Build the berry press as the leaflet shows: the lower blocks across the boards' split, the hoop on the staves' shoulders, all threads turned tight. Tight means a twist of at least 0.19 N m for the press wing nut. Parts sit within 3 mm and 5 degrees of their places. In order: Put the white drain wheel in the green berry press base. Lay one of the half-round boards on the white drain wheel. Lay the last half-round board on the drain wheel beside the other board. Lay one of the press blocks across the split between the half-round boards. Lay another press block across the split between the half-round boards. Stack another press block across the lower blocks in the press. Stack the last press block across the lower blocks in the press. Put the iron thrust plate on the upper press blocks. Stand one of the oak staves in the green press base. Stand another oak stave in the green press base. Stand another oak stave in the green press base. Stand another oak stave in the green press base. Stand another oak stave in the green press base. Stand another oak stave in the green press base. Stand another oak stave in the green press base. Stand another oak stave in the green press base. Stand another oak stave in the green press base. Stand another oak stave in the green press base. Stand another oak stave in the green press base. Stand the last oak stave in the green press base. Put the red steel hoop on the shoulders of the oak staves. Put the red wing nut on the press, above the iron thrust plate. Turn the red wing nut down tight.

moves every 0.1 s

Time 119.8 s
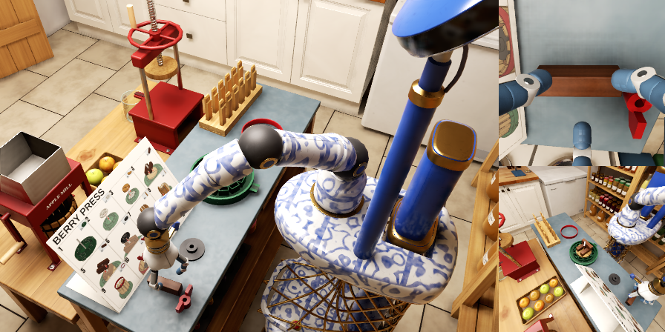C548 R450774394500600500566500425057t500463646i532518646m468519646e513661410

R500499501
hold
hold
R498512500t500502500i498499500m501499500
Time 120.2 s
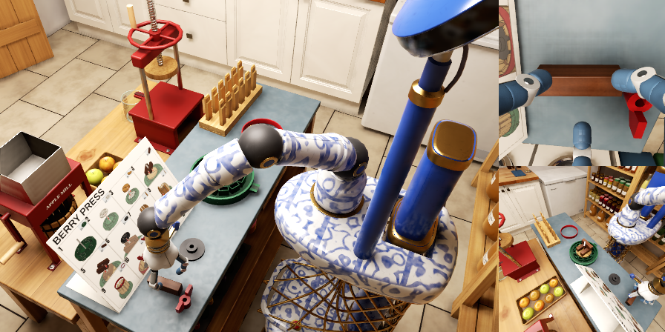C548 R450774394500600500566500425057t500463646i532518646m468519646e513661410

R497524500499500500500t500507500i493496500m506496500
R498525500t500511500i490494500m510494500
R499517500t500511500i490494500m510494500
R500508500t500502499i497499499m502499499
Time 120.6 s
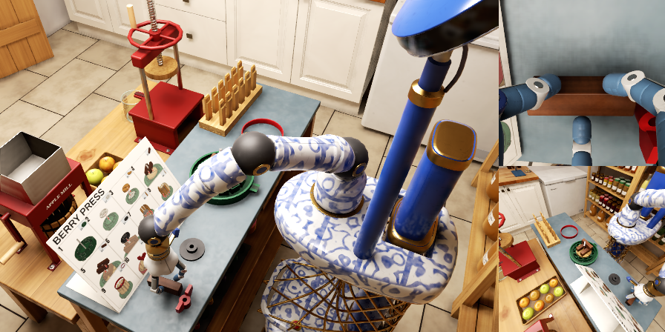C548 R450783394500600499566499425038t500473646i524513647m476514647e509667410

Rt500505499i493496498m506496498
Rm507496497
Rt500505499i494497498m507496498
Rt500503499i496499499
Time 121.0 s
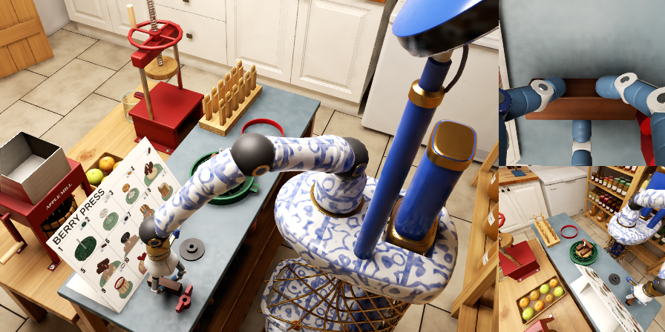C548 R450784394500600499566499425033t500476646i520510645m477513646e509667410

Rt500501500i498501500m505497499
R500497501
R501482504
R503467509500502500500i497501499e512479504
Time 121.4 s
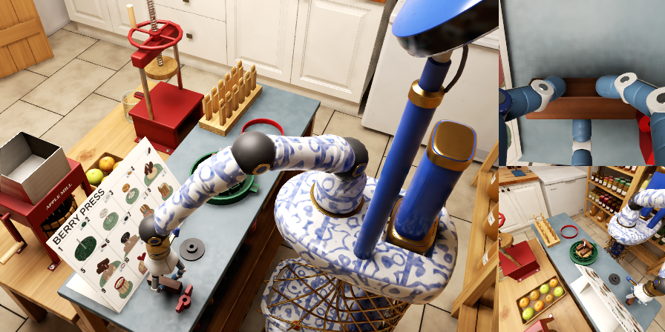C548 R450781394500600499566499425033t500476646i521510646m477513646e510665411

R508463525500510499500t500502499i497502499
R511466541500517499500m505496498
R513473552500522500500i496501499m506496497
R515480557501524500500t500503499i496498499
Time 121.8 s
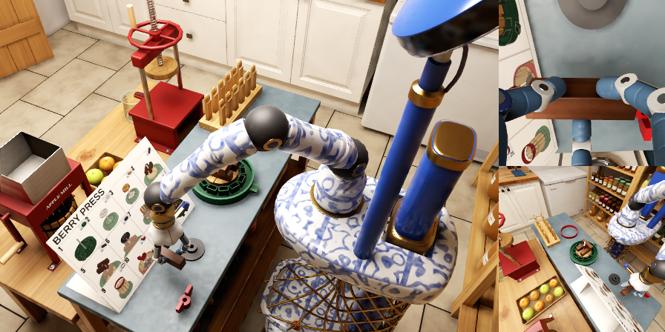C548 R454766410499600499547499412033t500476646i520511645m477513647e517652418

R516486560501526499500m507496497e510482518
R515490561500528499500e507487517
R514492562500529499500e504490519
R513493562500529499500e501492520
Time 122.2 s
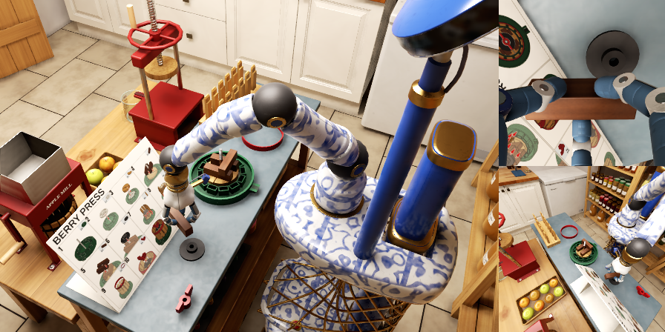C548 R460761437500600499507499400032t500476646i520509646m477513646e520645427

R512494561501529500500i496500499e499495519
R510494561501529500500e498498518
R509493561500529499500e495501519
R509492562500528499500e493503520
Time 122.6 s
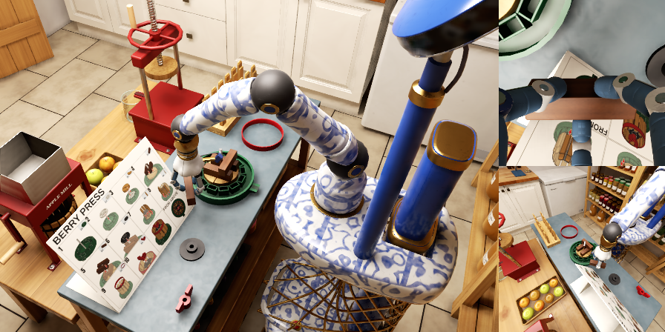C548 R464759464500600499463499407032t500477646i520509646m477513646e519644436

R509492562501526500500i495501498
R511492560501525500500
R516493553501522500500
R520494544501518500500i496501499
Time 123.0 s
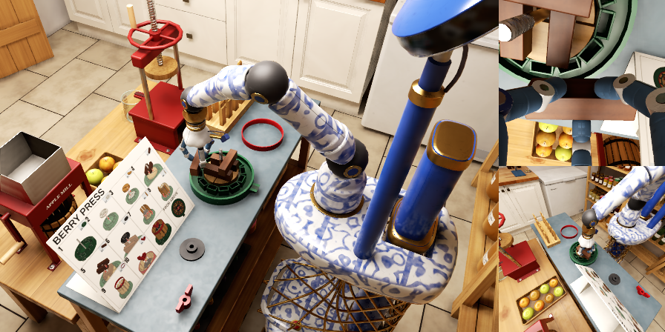C548 R468755490500600500431500428031t500477646i519510645m477513646e517645446

R520499529500513500500e499501510
R517505517500509500500
R509505507
R503501502
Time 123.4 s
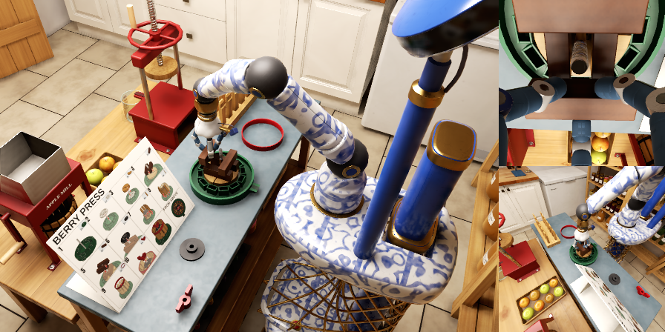C548 R475756499500600499421500438032t500477646i519510645m477513646e517645449

R500499500501500500500t500501499i497501499m506497498
Rt500501500i498502500m505497499
hold
R501500500t500501500
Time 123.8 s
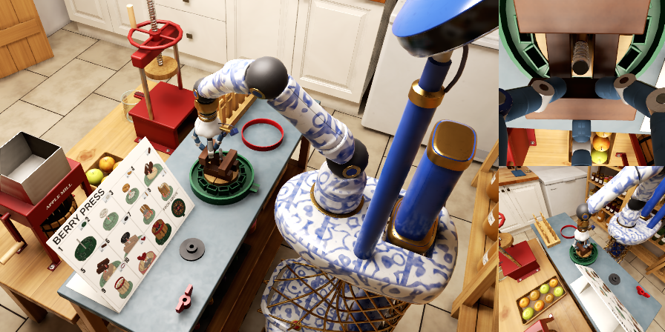C548 R475756499500600500421500438032t500476646i520511645m477513647e517645449

R507504497501501501500i498500499m505497498
R513508493502501503500
R513509493
R509508496
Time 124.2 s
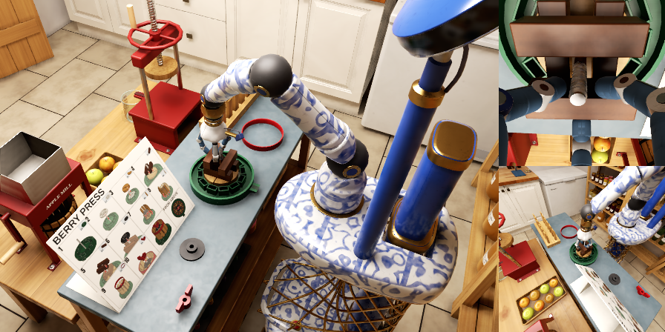C548 R479759497497600502421499439032t500476646i520510645m477513647e519643448

R504508499
R501506500
R500503500i498501500
hold
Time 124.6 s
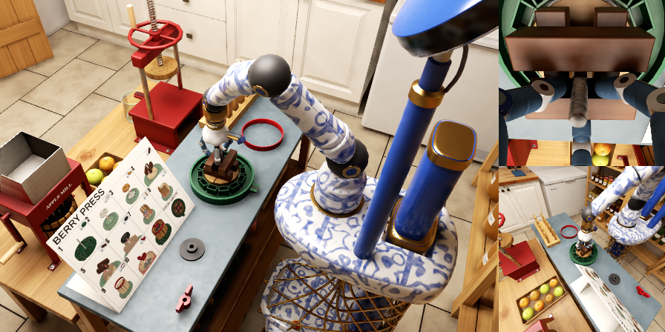C548 R480762497497600502421499439032t500476646i520510645m477513647e518644449

hold
Ri499500500m502499499
R500499500t500499500i500500499m501500500
Ri501501500m499500500
R500499500t500498500i502501500m499501500
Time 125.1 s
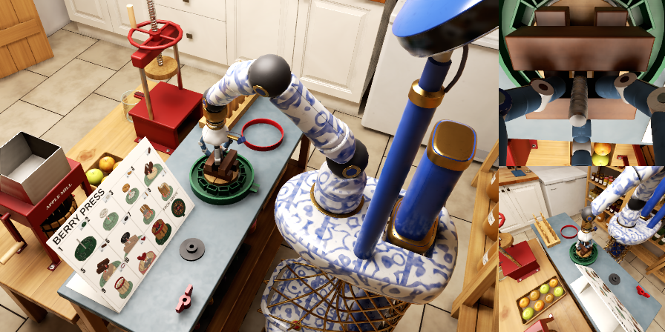C548 R480762497497600502421499439034t500475646i521510645m476514647e518644449

Rt500497500i502502500m498501500
R500499500t500497500i503502500m498501500
Rt500496500i503502500m497501500
Rt500497500i504503501m499501500
R500497500t500497500i504503501m499501499
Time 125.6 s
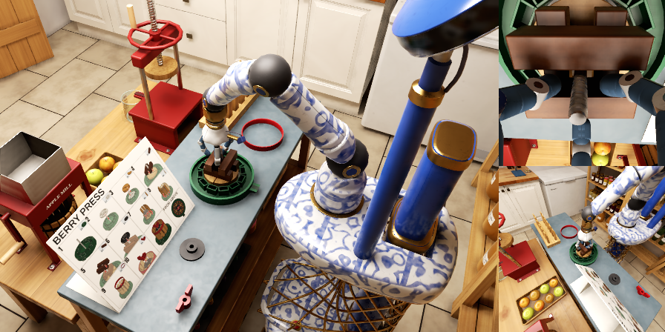C548 R480762497497600502421499439042t500471646i524513645m473515647e518643449

R502482499t500495501i505504501m498502500
R505469497499500500500
R511472489499500499500m498501500
R514484478499500498500t500499500
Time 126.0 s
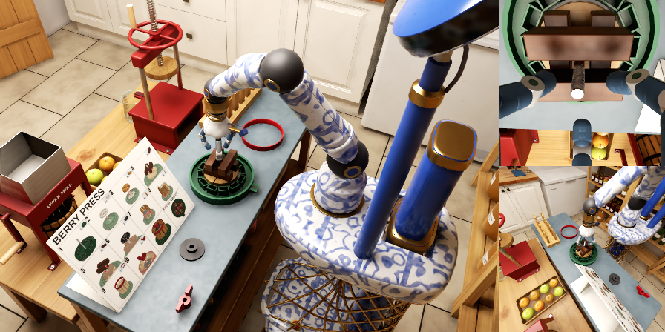C548 R482751495498600501421499439050t500466647i529516646m471517647e526638446

R505498461499501498500e512493479
R494508447e504499474
R484514440499501499500e498504472
R479516440499502499500e493508472
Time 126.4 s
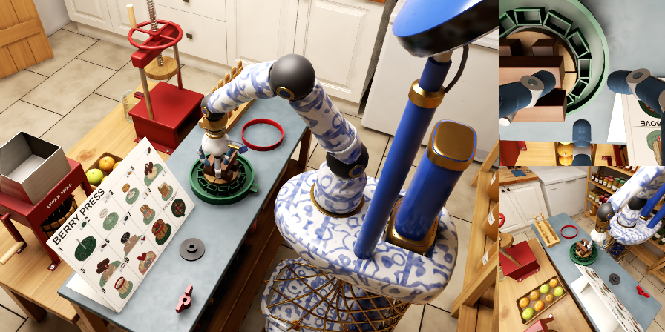C548 R481753474500600501420500440051t500466647i529516646m471517646e529636436

R478519440e491512472
R479521441499501501500e490514472
R479523443499501501500e489517471
R480525444e488520472
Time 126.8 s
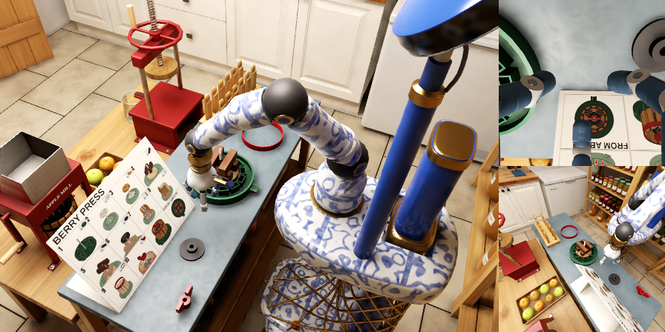C548 R473763447501600501418501442051t500466647i529516646m471517646e525643422

R482526447e489521474
R485526453e489521476
R489523465499500501500e491518482
R492518477
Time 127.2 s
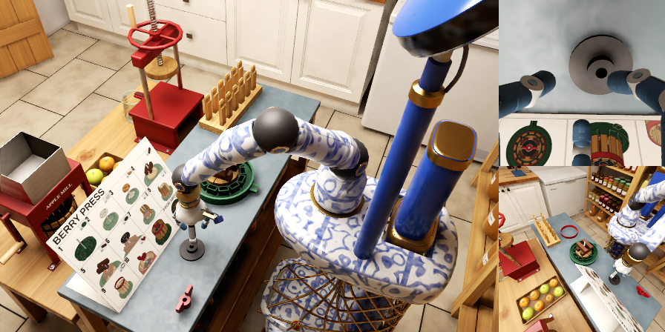C548 R467774427501600501418501442051t500466647i529516646m471517646e520652411

R496510489
hold
hold
R500500501
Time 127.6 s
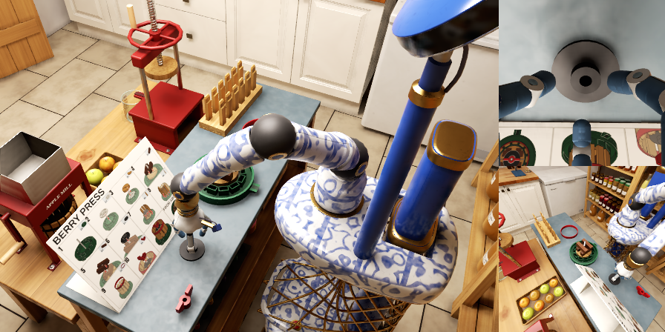C548 R466777424500600500418500442051t500466647i529516646m471517646e519654410

hold
hold
R498513499t500506500i496498500m505497500
R496525498t500512500i491495500m509495500
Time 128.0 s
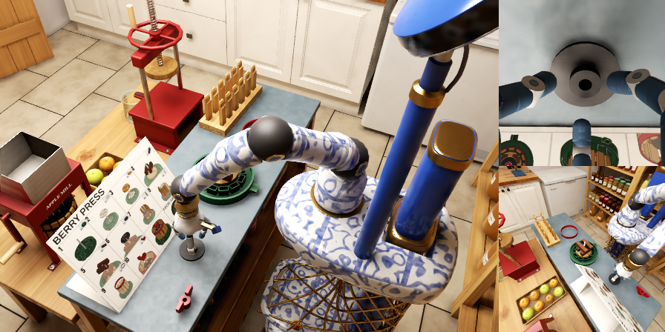C548 R465781424500600500418500442046t500469647i527516646m473516646e518656410

R496525498t500512500i490495500m510494500
R500517500t500502500i496498500m504498500
R501508500t500505498i494497498m507496498
Rt500510495i488493494m513493494
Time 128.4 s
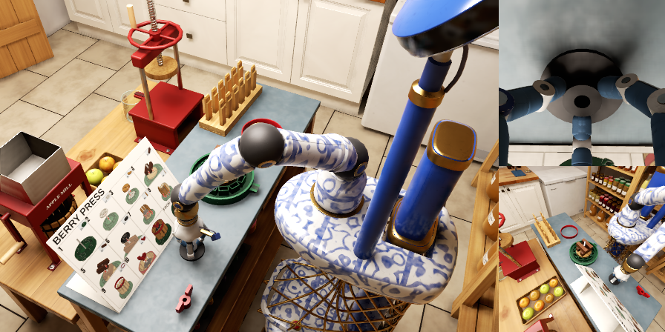C548 R465787424500600500418500442030t500477646i520512646m480512646e514661410

R500500500t500517493i481489490m520489490
R500500500t500510496i488493494m513492493
Rm512492494
hold
R500497500
R501482503500501500500
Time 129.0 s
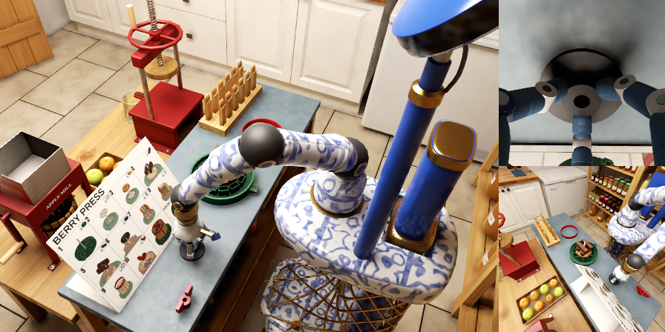C548 R465786424500600500418500442027t500479646i519511645m481511646e514660410

R503465508500503500500t500511495i488493494m513492493e517479501
R507458522500506500500t500512495i486492493m515491492e519474508
R511457536500508500500t500511495i488493494m513492493e518473517
R514461546500509499500t500512495i486491493m515491492e516474521
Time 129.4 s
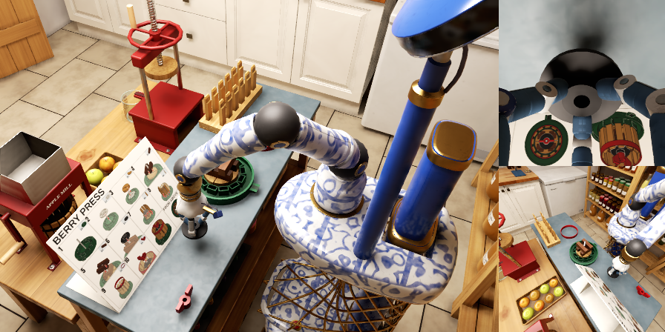C548 R468768435500600500413500450027t500479646i519511645m481511646e521650414

R516466550500510499500t500514494i484490492m517489491e513478523
R516468551500510500500t500515493i483490491m518489490e513481522
R516466550500511500500e514482521
R515465550501511499500m517489490
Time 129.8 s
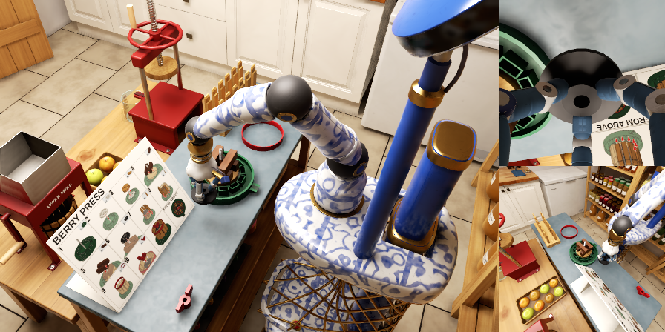C548 R474754457500600499406499465026t500479646i518511645m482511646e528640424

R515467551501511499500
R516472553501510500500
R516477555501510500500
R515485553500509499500e495501518
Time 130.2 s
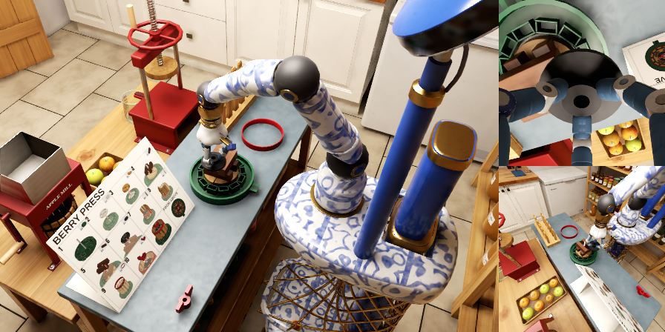C548 R480743481499600500402499480026t500479646i518511645m482511646e532635434

R513493548500507499500e489505516
R509500536501504499500
R506505523501503500500
R503505511
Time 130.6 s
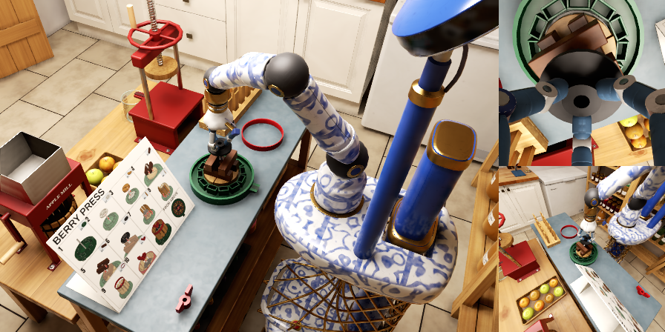C548 R484744495500600499401500486026t500479646i518511645m481511646e527637441

R502503505
hold
hold
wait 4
R500500500
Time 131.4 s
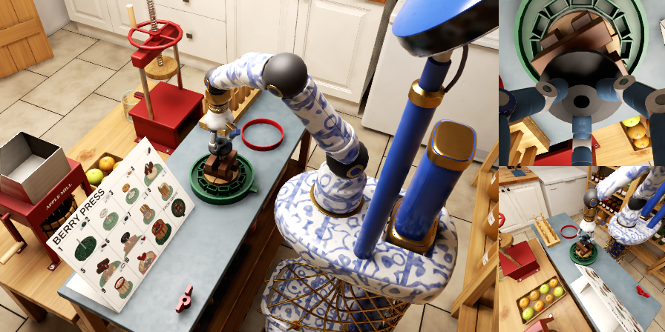C548 R484744495500600500401500486026t500479646i518511645m481511646e526638441

R500502501500500499500
R500504501
R500504500501500499500
R500504500
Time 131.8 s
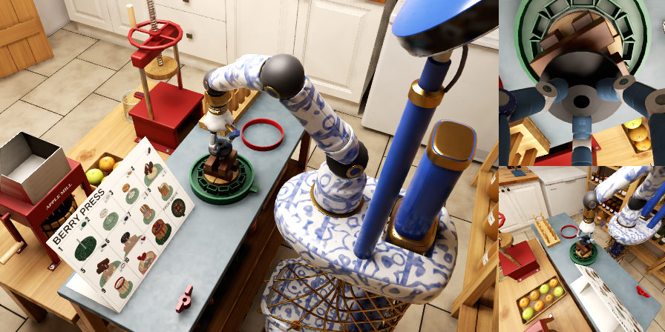C548 R484746495501600500401501486026t500479646i518511645m481511646e525639441

R500504500
R500505500
R501504500
R500504500
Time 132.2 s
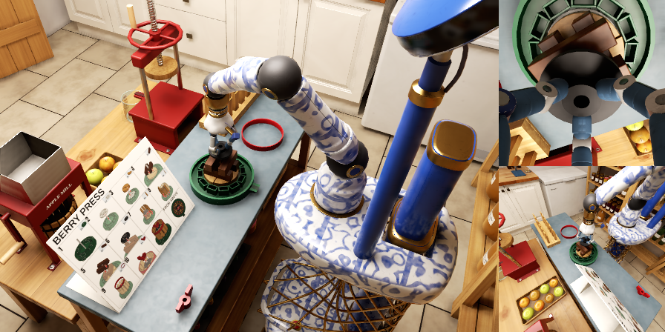C548 R484749495501600501401502486026t500479646i518511645m481511646e523640442

R500504500
R500504500
R501504500i484489491
R501504500
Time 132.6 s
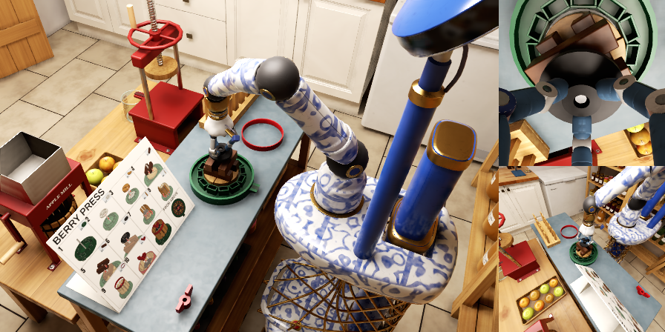C548 R484751495501600501401502486026t500479646i518511645m481511646e522641442

R500504500
R500505500
R500505500
R500504500
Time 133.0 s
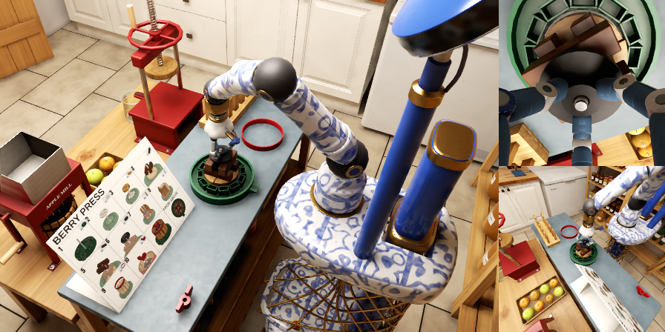C548 R484754495501600501401501486026t500479646i519511645m482511646e521642443

R500504500
R501504500
R501504500
hold
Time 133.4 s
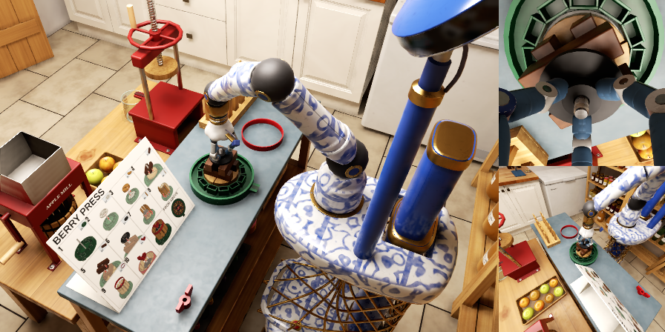C548 R484756496501600501401501486026t500479646i519511645m482511646e520642443

hold
Ri485490492m516489491
Rt500507497i492495496m508495496
Rt500499500i500500501m500500501
R500498500i501500500m499500500
Rt500499500i501501500m499501500
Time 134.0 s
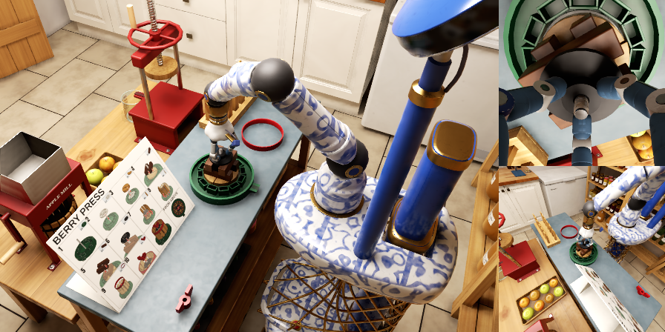C548 R484756495501600501401501486030t500477646i520512646m480512647e520642443

Rt500498499i502501499m499501499
R500499500t500497499i503501499m498501499
Rt500493500i506503500m495503500
Ri505503501m494503501
R500498500t500501501i499500501m501499501
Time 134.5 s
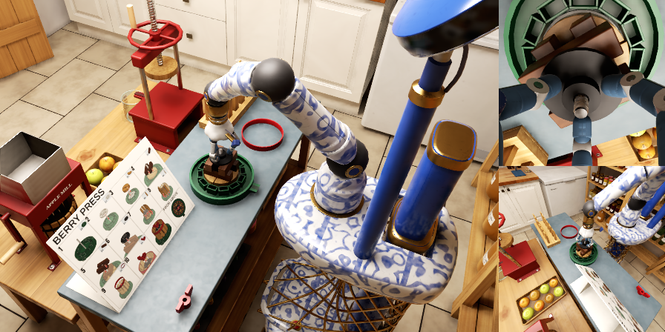C548 R484756495501600501401501486041t500471646i525514646m476514646e520642443

R500487500t500503501
R500474499e511491493
R501468500t500501500i499499500m502499499e515490493
R500469500t500507497i492495497m508495496e515490496
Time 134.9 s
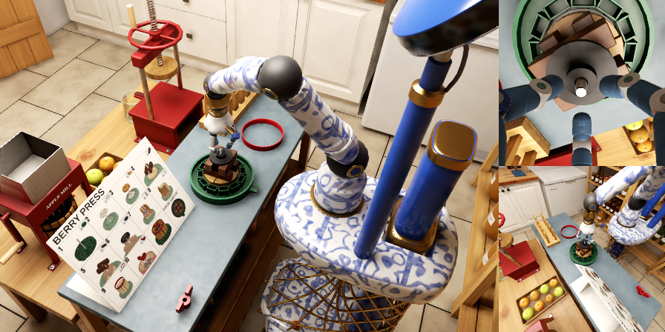C548 R484746495501600501401501486035t500474647i522513646m479512646e525639441

R500480500t500502499i499499499m502499499
Rt500507498i492496497m508495497
Rt500510496i488493494m513493494
Rt500513495i485491492m515491492
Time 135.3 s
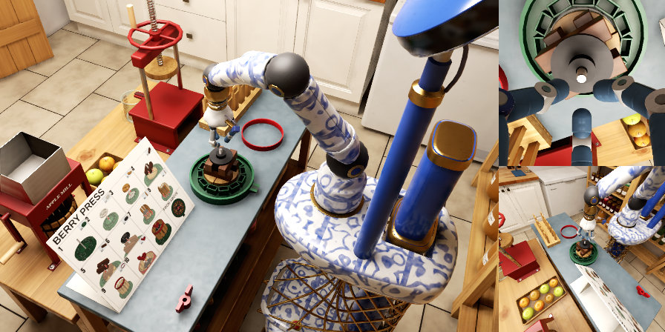C548 R484741495501600501401501486018t500481644i515508643m487508643e527637440

Rt500495503i506504504m492504504
B500496500
B500488500
Rt500496501m494504502 B500479500
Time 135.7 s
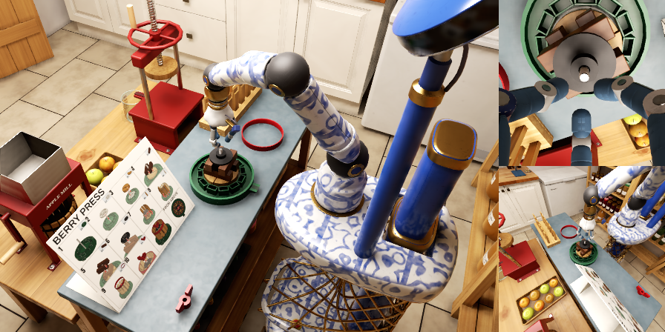C548 R485741497502600501401502486028t500477647i519511646m481510646e528637442

Ri502501500 B500471500
B500464499
B501458499
B501453500
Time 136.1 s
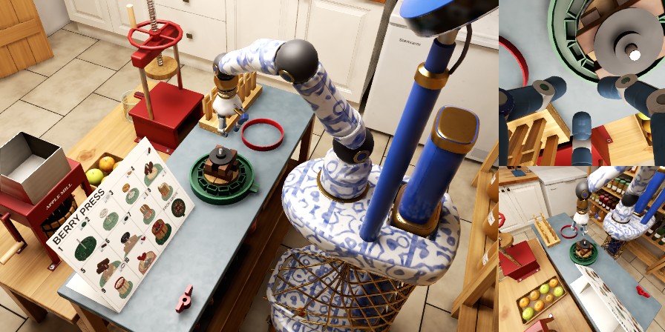C548 R491741511501600501401502486031t500476646i520512646m479512647e534637457

B500449500
B500445499
B500442499
B501441499
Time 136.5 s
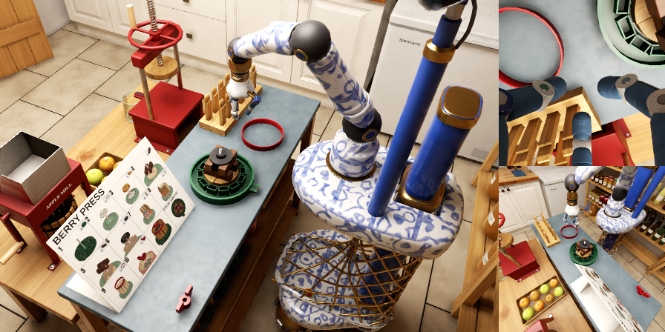C548 R501741533501600501401502486032t500476646i521512646m479512647e544637478

B501442499
B500444500
B500447500
B500450500
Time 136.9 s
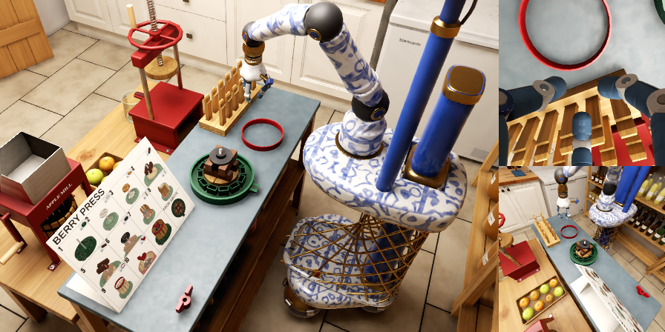C548 R512741556501600501401501486032t500476646i521512646m479512647e555637501

B501455499
B501461499
B500469500
B500476500
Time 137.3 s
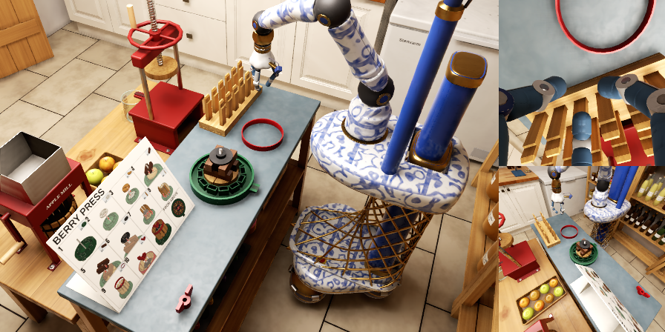C548 R519742573501600501401501487032t500476646i521512646m479512647e562637517

B500484500
B500492500
hold
hold
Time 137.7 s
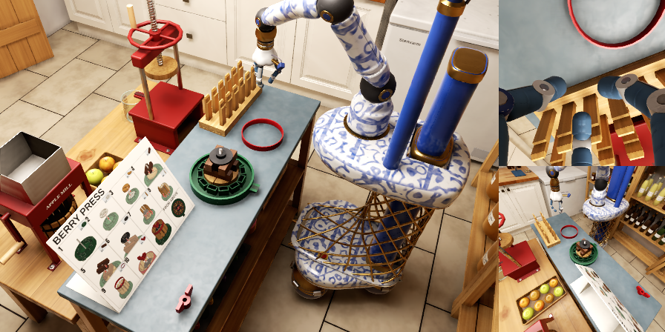C548 R521741576501600501401501487032t500476646i521512646m479512647e564637521

hold
hold
R492497498500501497500
R481496494500504495500
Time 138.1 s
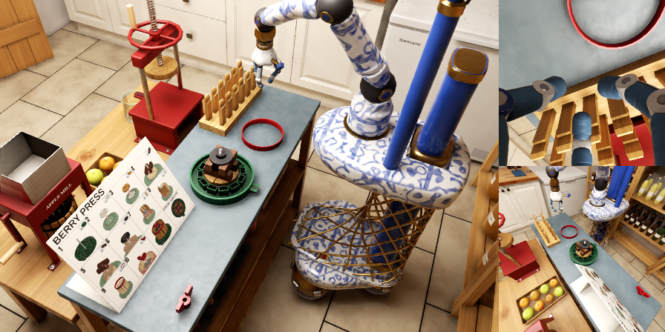C548 R520741576503600501401503487032t500476646i521512646m479512647e563638521

R466501490500511495500
R454505488500518496500
R447508487500523498500
R446510486500526500500
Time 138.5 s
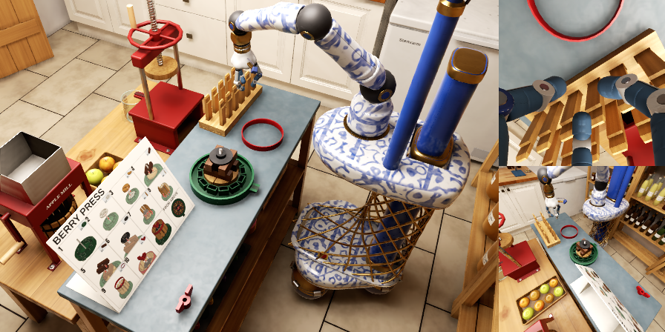C548 R502743571510599499401510512032t500476646i521512646m479512647e549650518

R450510486500524502500e472534500
R456510488499520502500e477531502
R466511491499516502500
R477512495500511502500
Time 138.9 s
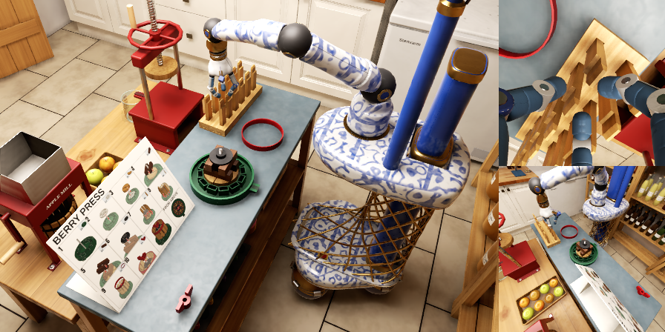C548 R483747565510599496410511542032t500476646i521512646m479512647e539664519

R489507498
R496501500500501501500
hold
R500500500
